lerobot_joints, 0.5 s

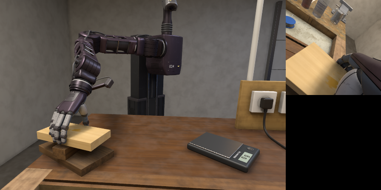R joints 80 105 -103 87 61 -42 61, 298 -650 68, 3 3 -100, 50 -87 -2, 81, tips 12 -7 104, 18 91 101, 3 90 105, -11 90 102, -23 88 85. Torso joints 732. Camera 763 -811 271, -74 65 -20, 66 75 2
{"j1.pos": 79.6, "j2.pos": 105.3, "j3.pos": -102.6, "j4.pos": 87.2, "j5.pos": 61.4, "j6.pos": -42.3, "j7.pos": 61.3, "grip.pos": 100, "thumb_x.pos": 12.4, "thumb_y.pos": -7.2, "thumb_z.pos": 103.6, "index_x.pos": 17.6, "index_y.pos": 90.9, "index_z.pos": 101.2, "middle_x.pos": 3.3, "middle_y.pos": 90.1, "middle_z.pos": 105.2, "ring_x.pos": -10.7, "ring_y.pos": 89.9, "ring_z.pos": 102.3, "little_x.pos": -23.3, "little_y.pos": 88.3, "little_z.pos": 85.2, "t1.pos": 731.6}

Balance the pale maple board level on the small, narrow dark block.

{"j1.pos": 79.4, "j2.pos": 104.9, "j3.pos": -103.2, "j4.pos": 86.6, "j5.pos": 61.5, "j6.pos": -41.6, "j7.pos": 61.7, "grip.pos": 88, "thumb_x.pos": 9.7, "thumb_y.pos": 20.1, "thumb_z.pos": 104.0, "index_x.pos": 17.7, "index_y.pos": 78.6, "index_z.pos": 103.8, "middle_x.pos": 3.8, "middle_y.pos": 72.5, "middle_z.pos": 105.7, "ring_x.pos": -9.7, "ring_y.pos": 80.4, "ring_z.pos": 104.8, "little_x.pos": -23.4, "little_y.pos": 87.9, "little_z.pos": 85.9, "t1.pos": 731.6}
